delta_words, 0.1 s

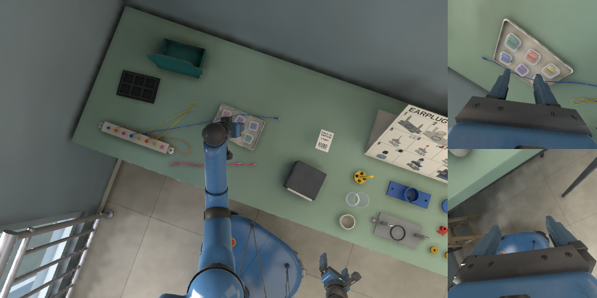R 434 1479 -308, 22 87 44, 80 10 -59, 94. L 42 1362 221, 32 91 26, -95 31 7, 50. Base. Camera 2245, 0 99 10, 100 0 0

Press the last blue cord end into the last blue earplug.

R right 0 L right 30 up 2 away 9 tipnear 8 ccw 13 tipright 9 B500500500
